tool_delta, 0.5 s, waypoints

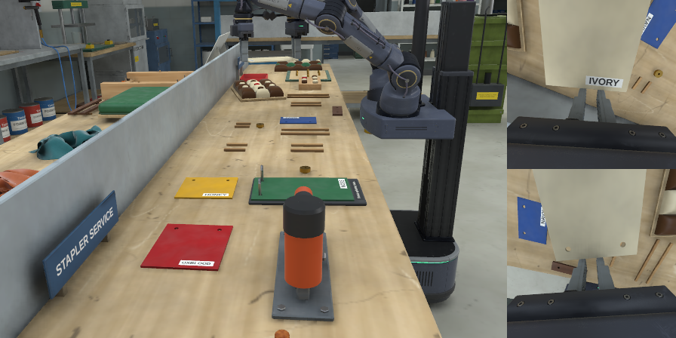R 153 188 1747, 3 100 1, -24 0 97, 15. L -38 187 1699, -1 100 -1, 25 0 -97, 16. Base. Camera 388, -1 34 94, 100 2 0

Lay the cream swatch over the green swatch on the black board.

R504501498500503500500 L508499499500503500499 B470503502
